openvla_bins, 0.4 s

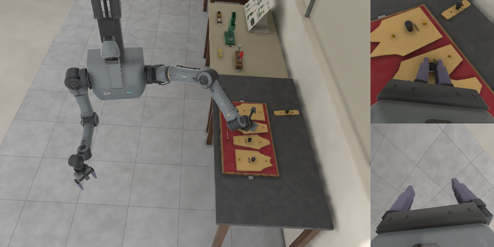R -607 365 1937, 11 70 70, -63 59 -49, 94. L 421 8 1917, 45 7 89, 72 56 -41, 21. Base. Camera 2315, 5 -63 -77

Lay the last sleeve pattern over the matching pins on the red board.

128 128 128 128 128 128 255 128 131 131 128 128 128 86 128 128 128
